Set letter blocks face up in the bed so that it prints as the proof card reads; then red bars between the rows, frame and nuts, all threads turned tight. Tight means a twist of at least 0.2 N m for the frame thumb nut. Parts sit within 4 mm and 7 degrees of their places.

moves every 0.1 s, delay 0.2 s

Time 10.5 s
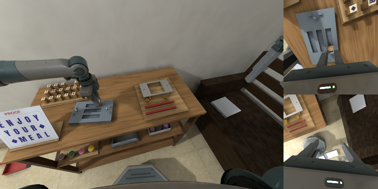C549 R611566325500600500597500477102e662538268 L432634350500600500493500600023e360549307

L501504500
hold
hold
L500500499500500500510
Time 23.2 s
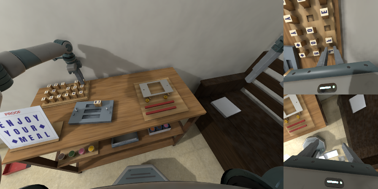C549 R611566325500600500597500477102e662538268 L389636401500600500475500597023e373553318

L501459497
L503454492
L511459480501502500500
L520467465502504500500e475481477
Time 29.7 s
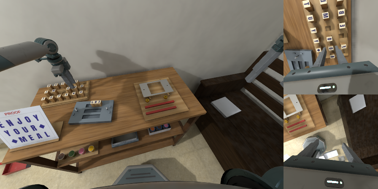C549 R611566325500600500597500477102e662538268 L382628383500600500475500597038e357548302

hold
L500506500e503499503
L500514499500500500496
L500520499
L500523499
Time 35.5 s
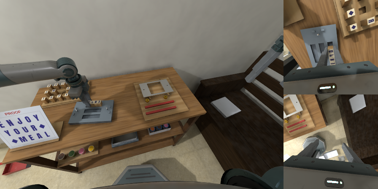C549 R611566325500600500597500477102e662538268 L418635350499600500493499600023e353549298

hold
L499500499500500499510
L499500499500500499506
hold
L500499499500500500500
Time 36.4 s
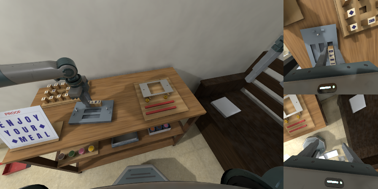C549 R611566325500600500597500477102e662538268 L417634350499600500493500600029e353549298

L472472509500496500504
L454480516500494500500
L439488522500493500503
L430494525500493500500
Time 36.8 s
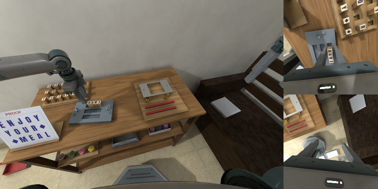C549 R611567325500600501597500477102e662538268 L410625353499600500490500599033e350545294

L428499525500492500500e490502484
L429503525500492500500e493501488
L438508522501492500504
L452512517501493500500
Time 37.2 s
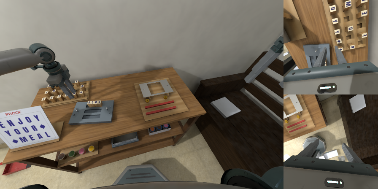C549 R611567325500600501597500477102e662538268 L388624361500600499481501598036e346546288

L469513510
L483509505
L493504502501499501500
L498500500
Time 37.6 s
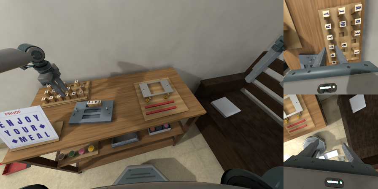C549 R611566325500600500597500477102e662538268 L375628366501600500475501597040e346547287

hold
hold
L500508499
L501516499500500500494
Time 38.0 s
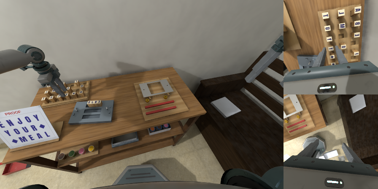C549 R611566325500600500597500477102e662538268 L375628366500600500475500597040e346547286

L501522499
L500522499
L500515499
L500508499
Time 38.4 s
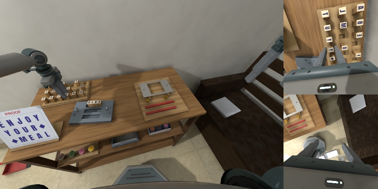C549 R611566325500600500597500477102e662538268 L375634366500600500475500597034e346549287

hold
L500500499500500500481
hold
hold
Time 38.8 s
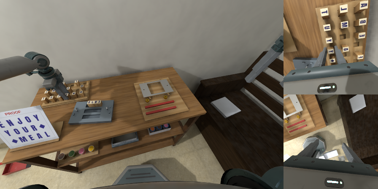C549 R611566325500600500597500477102e662538268 L375636366500600500475500597029e346550287

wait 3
L500484499
L501470499
L503457498e499481497
L509454494500501500500
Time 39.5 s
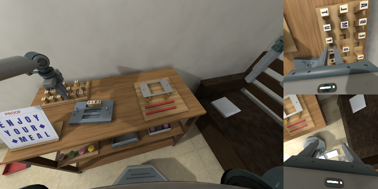C549 R611566325500600500597500477102e662538268 L375634366500600500475500597023e346549287

L524460486502504501500
L542470478504507501500
L558482470506510501500
L567492465507511501500
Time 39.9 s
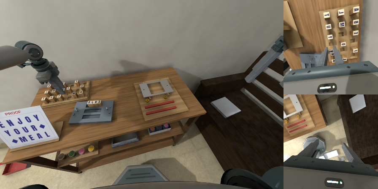C549 R611566325500600500597500477102e662538268 L379621364499600502477498597023e345544285

L566502466506511500500e501499502
L559510470505509500500e503501507
L544517478503507500500e505505511
L529522485e505507511
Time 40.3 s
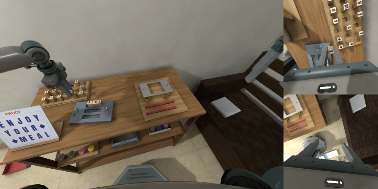C549 R611566325500600500597500477102e662538269 L400618354498600510489490599023e345543285

L516525492501502499500
L509525496
L504518498
hold
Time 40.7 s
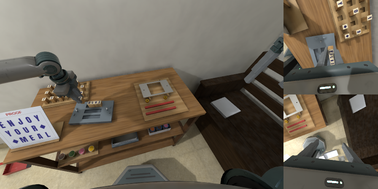C549 R611567325500600501597500477102e662538268 L409627349498599512493488599023e346547287

hold
hold
hold
L500500499
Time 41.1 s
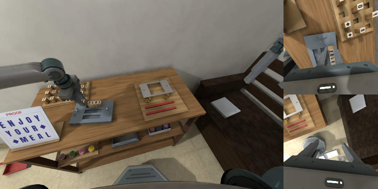C549 R611567325500600500597500477102e662538268 L410630349499599512493488599023e346548288

L501501499
L503502500
L505503500
L505504500
L505505499
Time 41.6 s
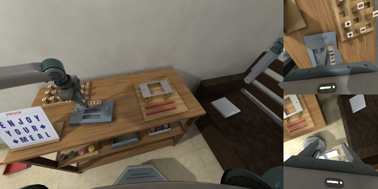C549 R611567325500600500597500477102e662538268 L411631349499599512493488599023e347549288

L503505499
L502506499
L500505498
L500504497
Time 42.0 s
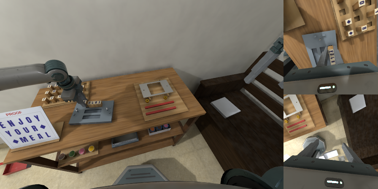C549 R611567325500600500597500477102e662538268 L412633349499599512493488599023e347549289

L500502498498500500500
L500501499495500500500
L500501500492500500500
L499501501490500500500
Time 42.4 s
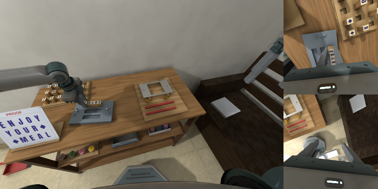C549 R611567325500600500597500477102e662538268 L412634349499599511493489599023e348550290

L499502501492500500500
L500504500495500500500
L500505500
L500505499
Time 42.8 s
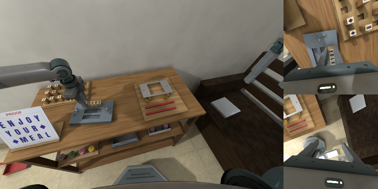C549 R611567325500600500597500477102e662538268 L412635349499600501493499600023e350550294

hold
L499502500
hold
hold
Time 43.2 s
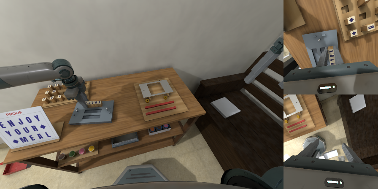C549 R611567325500600500597500477102e662538268 L412637349499600500493500600023e350551295

hold
L500500499500500500510
L500500499500500500506
L500498499
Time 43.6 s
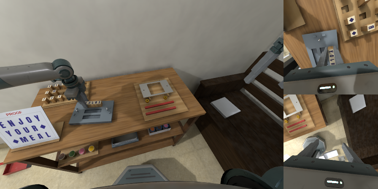C549 R611567325500600501597500477102e662538268 L412637350499600500493500600024e350551295

L500487499
L498474500
L489468502501498500500
L476468505500497500504e491485486
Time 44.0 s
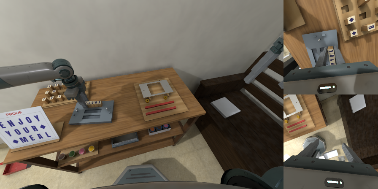C549 R611567325500600500597500477102e662538268 L412635349499600500493500600029e350549294

L456476511500495500500e488490481
L439485516500493500500e485494475
L426492520500492500503e486498476
L420498521500492500505e488500478
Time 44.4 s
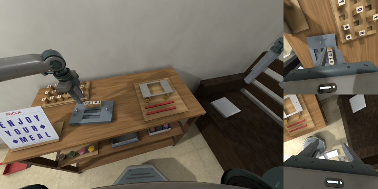C549 R611567325500600500597500477102e662538268 L403626352499600500490500599033e346546288

L420501521500492500500
L424505520501493500500
L438509516501493500500
L455513511501494501500
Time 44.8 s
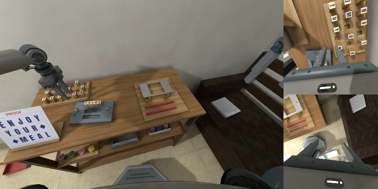C549 R611567325500600500597500477102e662538268 L378624359500600499481501598038e343546282

L474512505
L488507502501498501503
hold
hold
